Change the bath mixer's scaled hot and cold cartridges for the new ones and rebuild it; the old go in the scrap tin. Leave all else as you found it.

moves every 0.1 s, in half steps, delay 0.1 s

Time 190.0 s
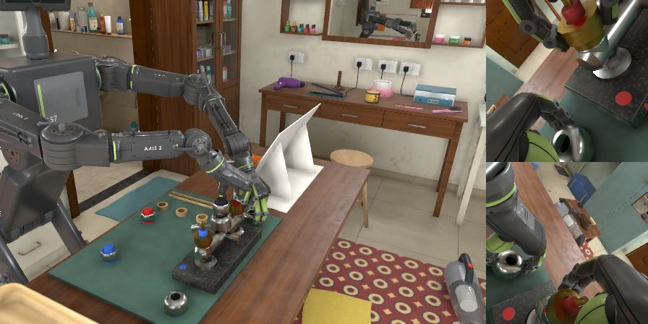C523 R500633480500600500599500511036t512520624i525571625m506570625r490543556l478542551e404580453 L513654507500600500438501578046t514484624i524423625m506422625r490457557l478458551e464577588

R494496500500530500500 Lt501485498m500508499
R492498501502532499500t511535488m499482493 Lt501486498i499508499m500507499
R490496502500534500500 Lt501487498i499507499m500506499
R490496502500532500500 Lt501488498
R489498504500532500500t513533489i496480494m499480492
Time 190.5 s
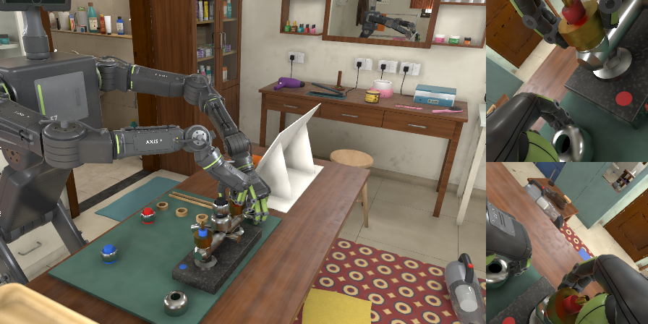C523 R500633480500600500598499482035t510522624i525572626m506572626r490543556l478542551e404579454 L513654507500600500438500578047t515485624i524423625m506423625r490457556l478458551e464577588

R489498504501530502500 L494504502t501485498
R491498503501528502500e513492523 Lt501482497i499508499m500507498
R491496505501528502500 Lt501481497
R491496505501526502500t515532489
R491496505500518500500 Lt501482498
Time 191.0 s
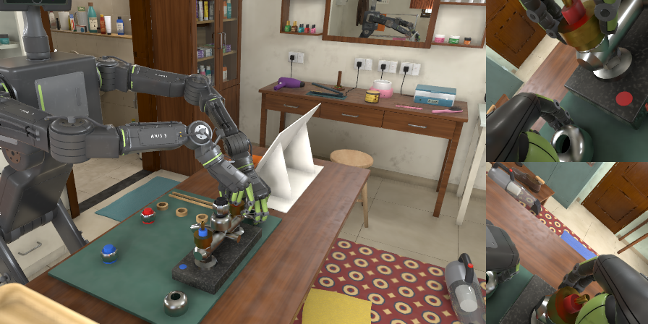C523 R500633480500600500591500458035t510523623i524573626m505573626r490543556l478542551e406577458 L513655507500600500438500578047t515485624i524423625m506423625r490457556l478458551e464577588

R491496505500508500500
Rt514530489i497478493
Ri497477493m501484493
R496488508499502498500
R497488510499510498500 Lt501484497i499507499m500506499
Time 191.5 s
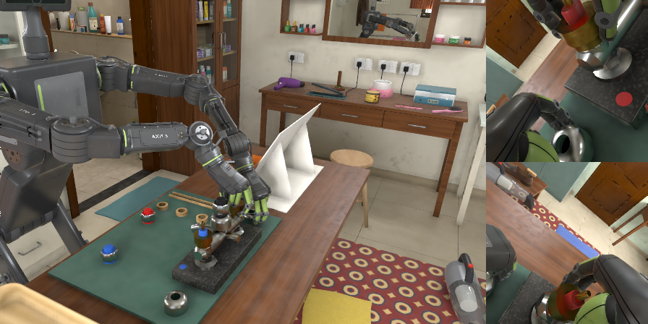C523 R499634479500600500589500453030t515525623i525572625m505568625r490543556l478542551e406578459 L513654507500600500438500578047t514485624i524423625m506423625r490457556l478458551e464577588

R497488510502518499500
R497488510502514499500
hold
Lt501481497i499508499m501507499
hold
R499488509501504497500 Lt501480497i499509499m500508499
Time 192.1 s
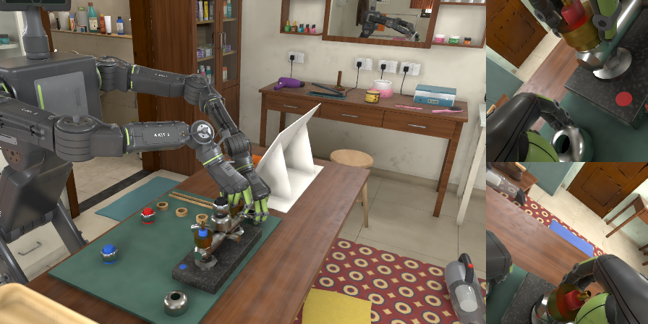C523 R499634480500600500584500446030t513525623i525572625m506569625r490543556l478542551e407578461 L513655507500600500438500578047t514485624i524423625m506423625r490457556l478458551e464577588

R499488509502508499500t514529489 Lt501481498
R497488510500512500500 Lt501482498i499508499
hold
R496486508t507529490m500484494 Lt501484498i499507499m500506499
R496486508502502499500 Lt501485498
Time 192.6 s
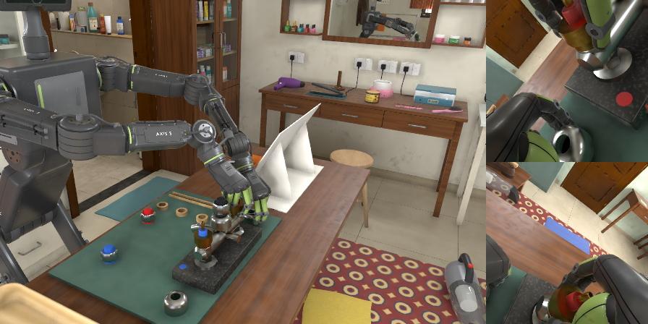C523 R499634480500600499581500442030t520525624i525571625m505569625r490543556l478542551e408578463 L513654507500600500438500578047t514485624i524423625m506423625r490457556l478458551e464577588

Rt505529490 Lt501486498i499506499m501505499
Lt501487498
R493486505502506499500
R492486503502512499500 Lt501485498m500505499
Rt504528489 Lt501482497i499507499m500506498
hold
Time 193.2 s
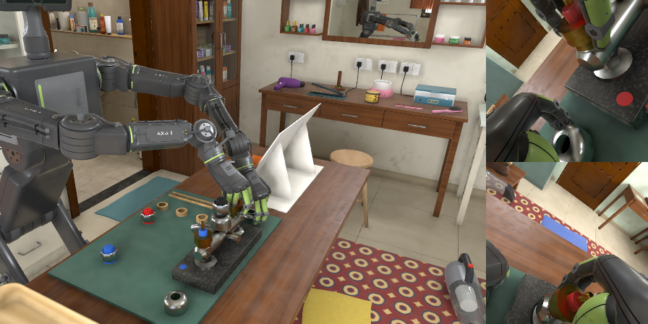C523 R499634480500600499578500438030t519525624i525571625m505569625r490543556l478542551e408577464 L514655507500600500438500578047t515485624i524423625m507423625r490457556l478458551e464577588

Lt501481497i499508499m500507499
Lt501480497i499509499m500508499
Lt501479497
R492486501502506499500 Lt501480497
R491488499502510499500 Lt501481497
Lt501483497i499508499m500507498
R491486499t505528490m500483493 Lt501484498m500507499
R491486499500504500500 Li499507499m500506499
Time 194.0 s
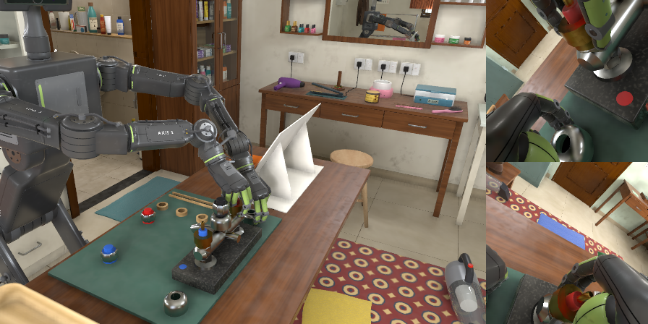C523 R499634480500600500576500435030t518526624i525571625m505570625r490543556l478542551e408578465 L513655507500600500438500578047t515485624i524423625m507423625r490457556l478458551e464577588

Lt500485498
hold
Rt504521493i496484495m500486495 Lt501484498
R496486495t501507499i498494499m500495499
R502486493502500499500t500499500i500501500m500501500
R502486493502492499500t500497500i500503500m500503500 Lt501483498
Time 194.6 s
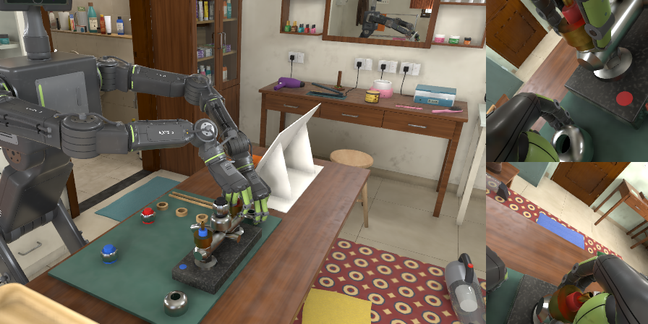C523 R500634480500600500576500435032t516524624i525571625m505570625r490543556l478542551e409577465 L513654507500600500438500578047t515485624i524423625m507423625r490457556l478458551e464577588

R501488496500482500500t501497499i500505500m500505500
R499492496500472500500t500489500i499513500m500513500r500498504l500499504
R497498499500466500500t499490500i498512500m501514500l500499503
R497500499500464500500t498491500i499506500m501508500r500498507l501498506e488500472 Lt501485498
R498498501500464500500t499498500m501501500l500500503
